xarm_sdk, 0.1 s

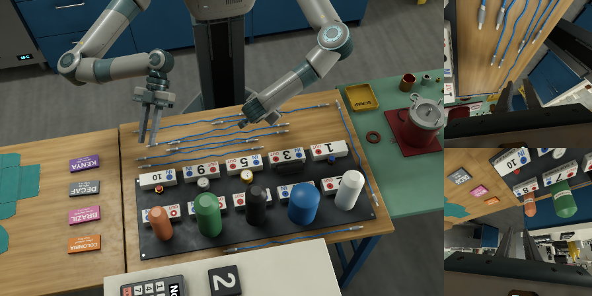R 649 -342 1118, 74 -34 -58, 51 85 15, 28. L 465 130 944, -56 41 -72, -77 -57 27, 28. Base. Camera 1499 -174 2326, -54 5 -84, 16 99 -5
right.set_servo_cartesian([649.5, -342.3, 1118.2, 165.4, 53.0, 137.2])
right.set_gripper_position(183)
left.set_servo_cartesian([464.9, 129.9, 944.3, 159.2, 39.8, -67.2])
left.set_gripper_position(183)
base.move(0.0, 0.0, 0.0)

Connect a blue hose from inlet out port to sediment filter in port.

right.set_servo_cartesian([635.9, -350.6, 1057.5, 166.7, 44.8, 127.7])
left.set_servo_cartesian([486.0, 101.5, 919.7, 164.8, 36.4, -71.3])
